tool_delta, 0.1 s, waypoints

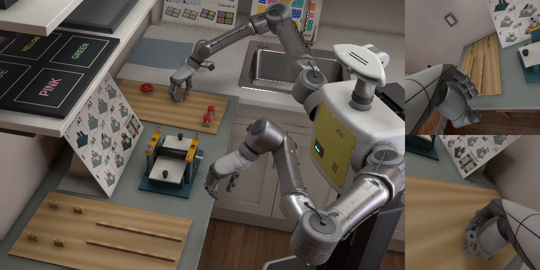R -24 1211 1879, 0 100 0, -87 0 -49, 19, tips 16 34 133, 26 70 135, 6 69 134, -11 44 64. L 119 1052 1135, 0 100 1, 96 0 30, 30, tips 15 -28 134, 25 -74 135, 7 -73 135, -11 -74 131. Base. Camera 1235, 4 60 80, 100 -6 0

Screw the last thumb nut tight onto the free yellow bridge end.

R500500500500500500485t501516495i498491498m500494498r500501497 L500500500500500500501t500500500i499499500m500501500r500500500 B500500500
